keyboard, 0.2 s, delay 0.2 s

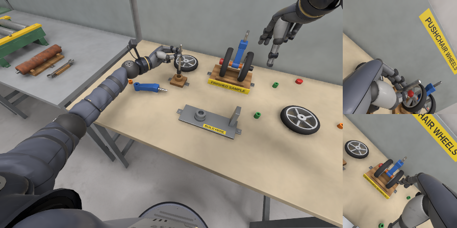R 279 240 414, 0 100 0, 21 0 98, 96, tips 15 -12 123, 24 105 124, 6 106 125, -10 40 66, -21 39 60. L 32 370 611, 100 1 -5, -5 0 -100, 6, tips 15 -34 124, 24 -55 126, 7 -56 125, -10 -40 59, -21 -41 53. Base. Camera 529, 0 80 60, 100 0 0

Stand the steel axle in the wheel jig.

R> d5 f4 s2 x5 thumb 0 8 1 index 0 -11 1 middle 0 -8 0 L> d2 r1 s6 e1 x6
